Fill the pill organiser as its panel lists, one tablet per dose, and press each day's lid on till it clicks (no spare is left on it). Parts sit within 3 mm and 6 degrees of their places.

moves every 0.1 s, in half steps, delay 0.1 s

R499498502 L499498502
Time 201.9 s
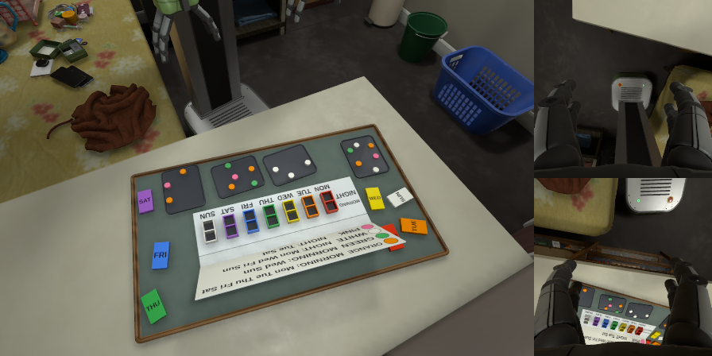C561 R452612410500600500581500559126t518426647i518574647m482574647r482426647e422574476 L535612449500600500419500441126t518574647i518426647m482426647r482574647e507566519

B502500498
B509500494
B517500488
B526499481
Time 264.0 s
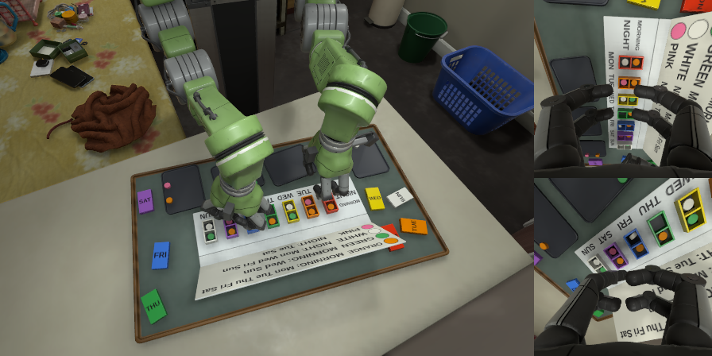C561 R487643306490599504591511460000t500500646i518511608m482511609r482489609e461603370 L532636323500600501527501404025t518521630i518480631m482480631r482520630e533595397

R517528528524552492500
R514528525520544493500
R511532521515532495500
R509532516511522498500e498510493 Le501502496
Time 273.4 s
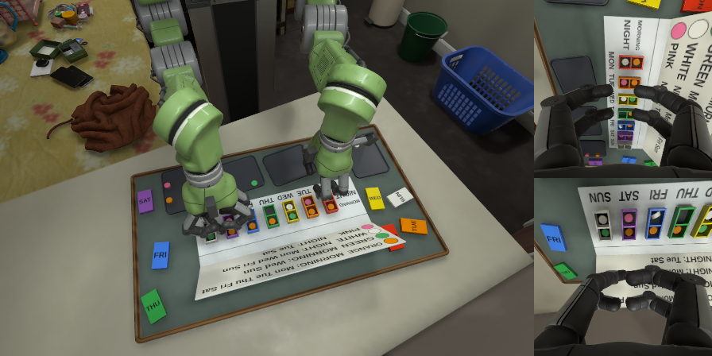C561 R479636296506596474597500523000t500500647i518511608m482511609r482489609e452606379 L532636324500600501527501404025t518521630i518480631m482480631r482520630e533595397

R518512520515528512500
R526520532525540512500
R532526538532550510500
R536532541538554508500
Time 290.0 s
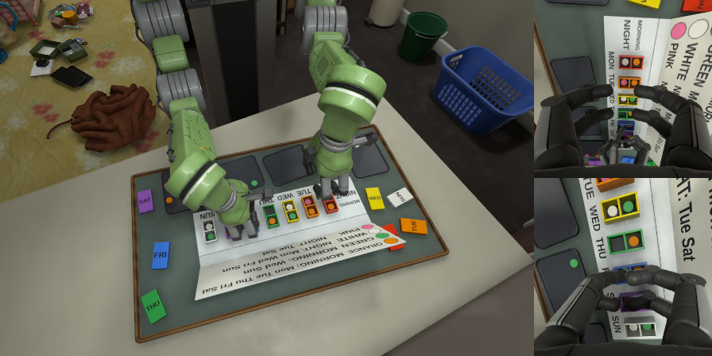C561 R492656311528595516510514401000t500500647i518511608m482511609r482489609e453618372 L532636323500600501527501404025t518521630i518480631m482480631r482520630e533596397

hold
hold
R500502500e502508494
R500508500
R499510502
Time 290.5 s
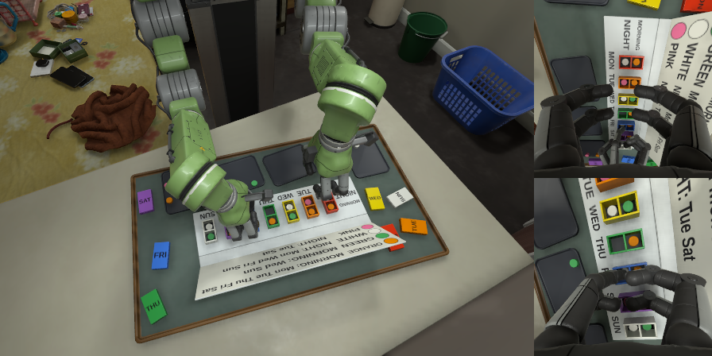C561 R492657311528594516510514401000t500500647i518511608m482511609r482489609e453620372 L532636324500600501527501404025t518521630i518480631m482480631r482520630e533596397

R499506502
hold
hold
hold
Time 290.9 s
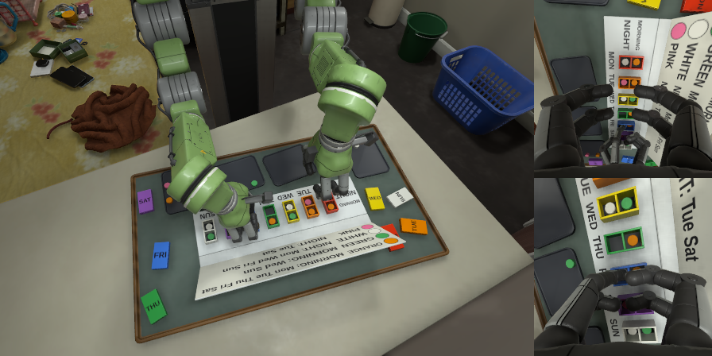C561 R492658311528595516510514401000t500500647i518511608m482511609r482489609e453620372 L532636324500600501527501404025t518521630i518480631m482480631r482520630e533596397

R497500503
R494502504
R493502506
R494502504
R495502502t499499501
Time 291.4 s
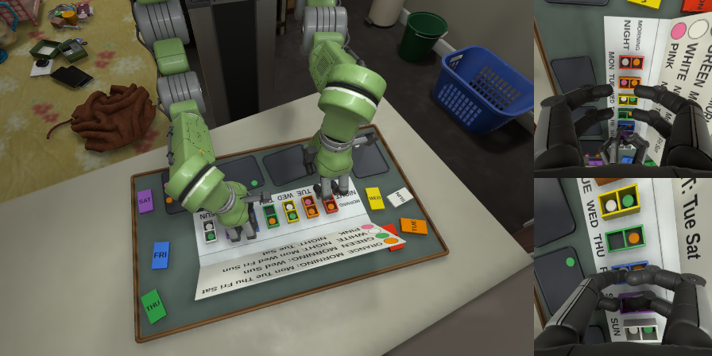C561 R491658312529594516510514401000t501501646i518511608m482511609r482489609e452621373 L532636324500600501527501404025t518521630i518480631m482480631r482520630e533596397

R497500503
R499496502
R499490502
R499484502
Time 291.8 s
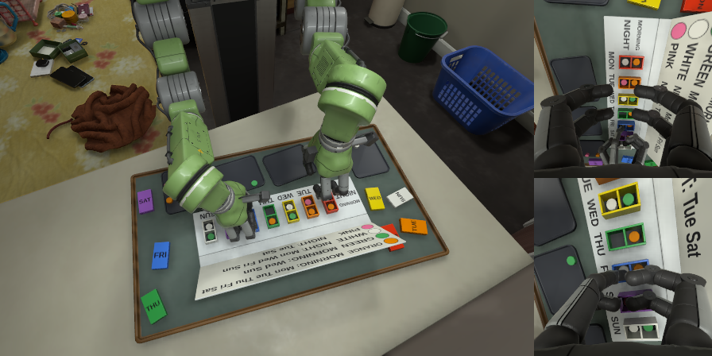C561 R491657311528594516510514401000t500500647i518511608m482511609r482489609e452620373 L532636323500600501527501404025t518521630i518480631m482480631r482520630e533596397

R501482503
R499480502
R497474503497500501500
R488460498493500508500
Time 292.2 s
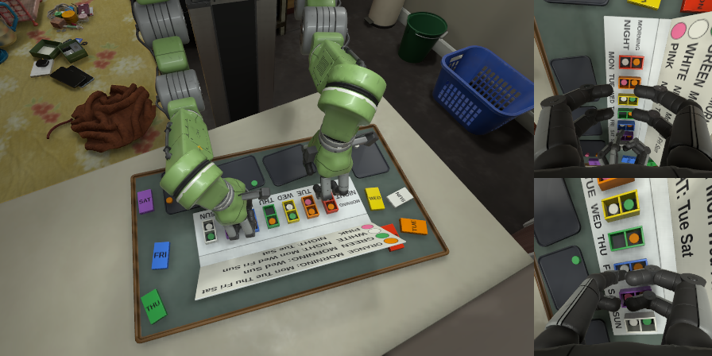C561 R490653311528595516510513401000t500500647i518511608m482511609r482489609e452618372 L532636324500600501527501404025t518521630i518480631m482480631r482520630e533596397

R478446491489500517500
R465444486488498525500
R457452484489496530500
R462462483487496527500
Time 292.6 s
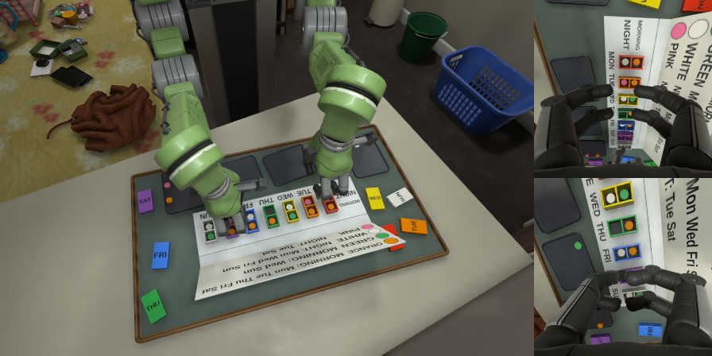C561 R483642308512599508509507401000t500500647i518511608m482511609r482489609e453606373 L532636324500600501527501404025t518521630i518480631m482480631r482520630e533596397

R471472487490496522500
R481484493491498514500
R490492498491500507500
hold
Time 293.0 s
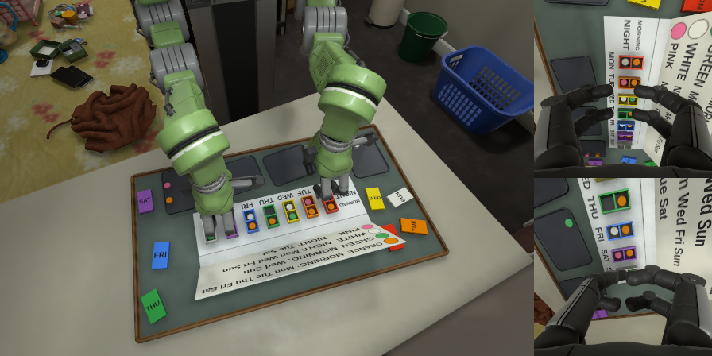C561 R478639306500600501510500401000t500500647i518511608m482511609r482489609e454604374 L532636323500600501527501404025t518521630i518480631m482480631r482520630e533596397

hold
hold
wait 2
Lt500502502i500498502m500498502r500502502
Lt500512511i500487511m500487511r500513511
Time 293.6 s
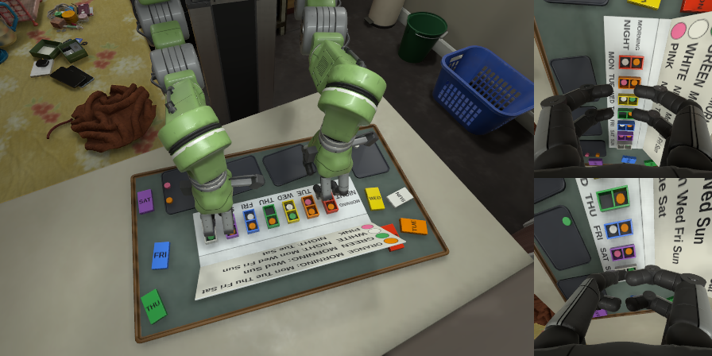C561 R478639306500600500510500401000t500500647i518511608m482511609r482489609e454604374 L532636323500600501527501404026t518521631i518479631m482479631r482521631e533596397

Lt500531517i500467517m500467517r500533517
Lt500543514i500458514m500458514r500542514
Lt500536506i500463506m500463506r500537506
Lt500525499i500474499m500474499r500526499
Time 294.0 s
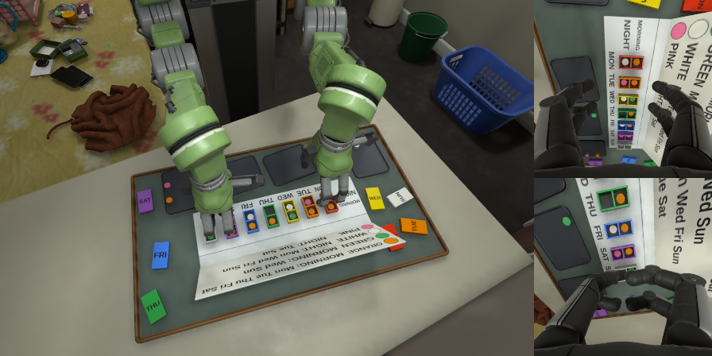C561 R478639306500600500510500401000t500500647i518511608m482511609r482489609e454604374 L532636324500600501527501404107t518562648i518439648m482439648r482561648e533596397

Li500487498
Lt500506499m500494499r500506499
hold
Rt501499500i500500501m500500501r500500501
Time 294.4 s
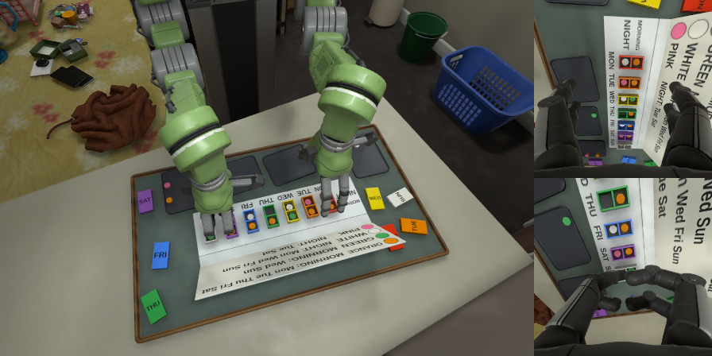C561 R478639306500600500510500401000t500500647i518511608m482511609r482489609e454604374 L532636324500600501527501404126t518574646i518427647m482426647r482574646e533596397

Rt503488504i500505513m500504513r500496513
Rt506465507i500523532m500522532r500478532
Rt514442503i500549537m500548537r500452537
Rt513443497i500557524m500557524r500443524
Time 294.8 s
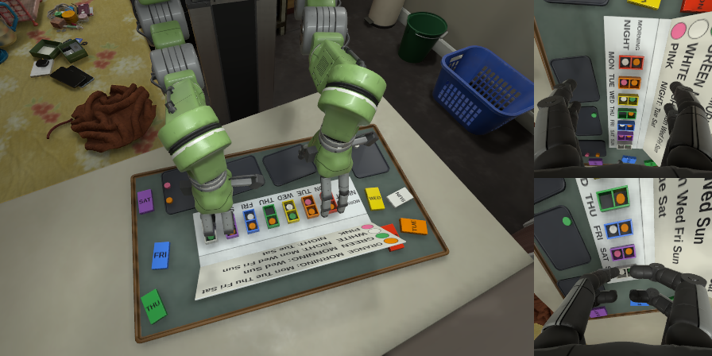C561 R478639306500600500510500401047t506468654i518531639m482530639r482470639e454604374 L532636324500600501527501404126t518574647i518427647m482426647r482574646e533596397

Rt510460493i500543508m500543508r500457508
Rt506479494m500522499r500478499
Ri500507499
hold
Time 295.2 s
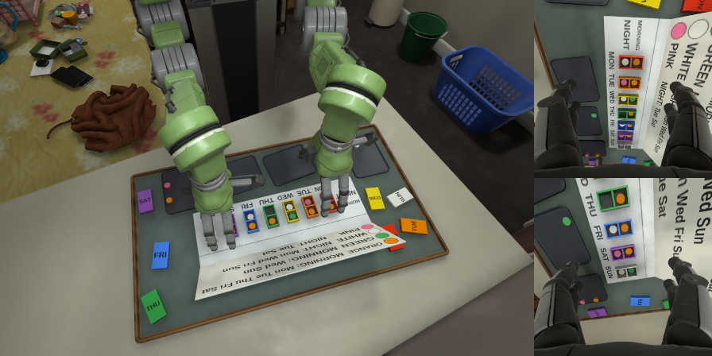C561 R478639306500600500510500401126t517427647i518574647m482574647r482426647e454604374 L532636324500600501527501404126t518574647i518427647m482426647r482574646e533596397

R499498502t501506500i500497500m500497500r500504500 Lt500496500i500503500m500503500r500496500
R497498501t501514500i500491500m500491500r500510500 L503500503t500491500i500509500m500509500r500491500
R494498500499500502500t501512500i500488500m500488500r500512500 L509500504500502500500t500488500i500512500m500512500r500488500
R490500498t500509499i500489499m500489499r500511499 L516502502500504500500t500489500i500511500m500511500r500488500e506496500
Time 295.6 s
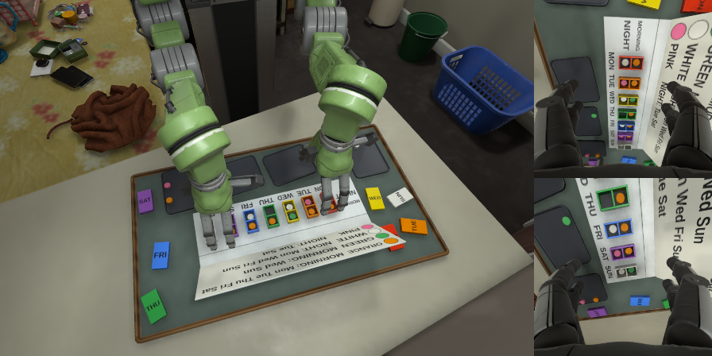C561 R477639306500600500510500401111t519438647i518565647m482566647r482435647e454604374 L533636324500600501526501404115t518566647i518435647m482434647r482565647e533596397

R487502495499500504500t500505499i500489499m500489499r500511499 L525504503498506499500t500492500i500511500m500511500r500488500e510492502
R481504493500500506500t500504500i500489500m500489500r500511500 L533506502498506499500t500494500i500511500m500511500r500488500
R475504493500500506500t500504500i500488500m500488500r500512500 L540508502500506500500t500495500i500511500m500511500r500488500
R469504490500500506500t500505500i500494500m500489500r500506500 L548508499500508500500t500495500i500511500m500511500r500488500
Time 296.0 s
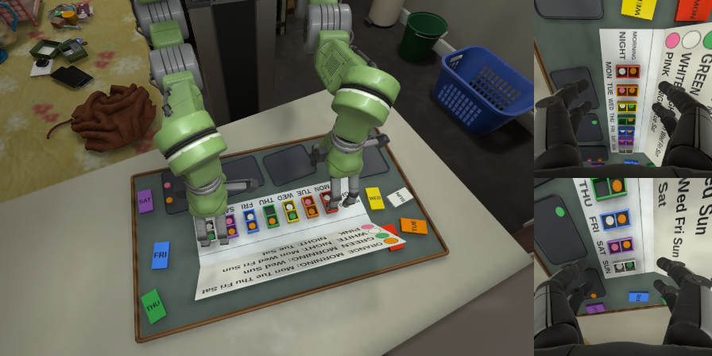C561 R473640304496600500510500401092t519444647i518552647m482552647r482448647e453603373 L539638324500600500522500402092t518556647i518448647m482447647r482551647e536595398

R465506486499500508500t500507500i500495500m500495500r500505500 L555510496500512500500t500493500i500511500m500511500r500488500
R459508484498500510500t500508500i500495500m500496500r500504500 L560512495500512500500t500492500i500511500m500511500r500488500
R457508484498500512500t500501500i500497500r500503500 L562512494498510499500t500491500i500511500m500511500r500488500
R455508483498500512500t500501500i500491500m500491500r500509500 L561512491498510499500t500491500i500511500m500511500r500495500
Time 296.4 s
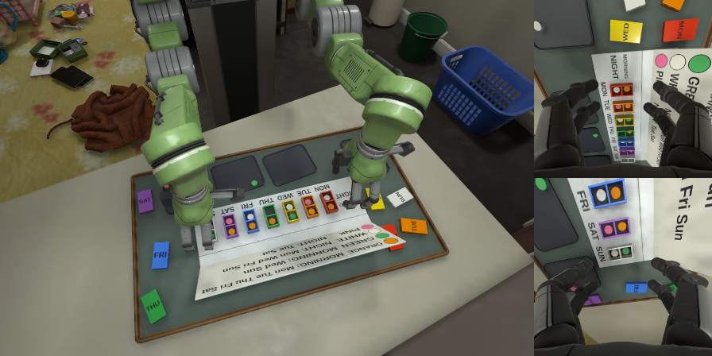C561 R465642300489599499510500401079t519451647i518546646m482546646r482454646e452604371 L552640322500600501514501401071t518547647i518460647m482460647r482537647e541596396

R453510482498502510500i500499500m500499500r500501500 L560512489501512498500t500491500i500505500m500505500r500495500
R454512480498502510500t500505500 L559512486501512498500t500491500i500505500m500505500r500497500
R454512480498500512500t500505500i500497500m500498500r500503500 L560514484498510499500i500501500m500501500r500499500
R453514482498500512500i500501500m500502500r500499500 L560514484498510499500i500508499m500508499r500493499
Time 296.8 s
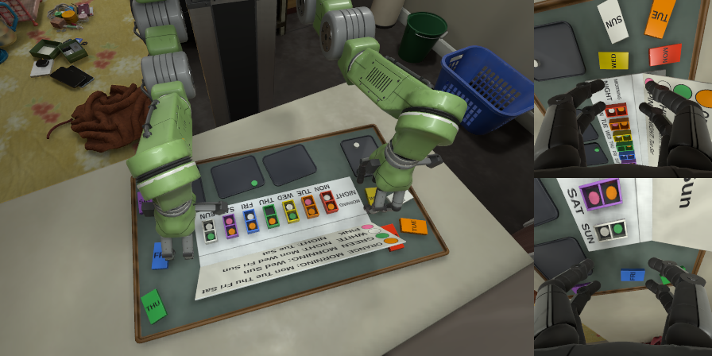C561 R454644295481598498510500400074t519454647i518544646m482543647r482456646e449605369 L565644318500600501505501400054t518537647i518467647m482467647r482533647e547595392

R455514483498500512500r500499500 L560514484498510499500t500498500i500501500m500502500r500499500
R457516484498500510500 L558514482498510499500t500498499i500502499m500502499r500498499
R459516484498500510500 L557518481498510499500t500493499i500506499m500506499r500494499
R465520486498500510500 L553518480498510499500t500497500i500499500m500499500r500501500
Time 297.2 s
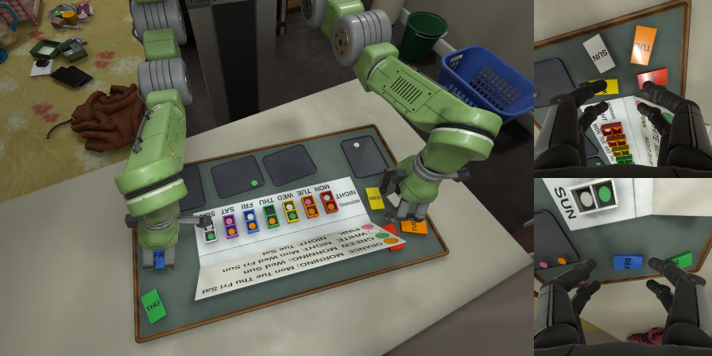C561 R445648291474596498509500400073t519455647i518544646m482544647r482456646e447607367 L578647314500600501498501400047t518533646i518471646m482470646r482530646e553593386

R469522490499500508500 L550520481498510499500
R475524493498500506500 L544522480498508499500
R479524494499500504500 L536524484498506499500
R486524497499500504500 L530526488499504497500
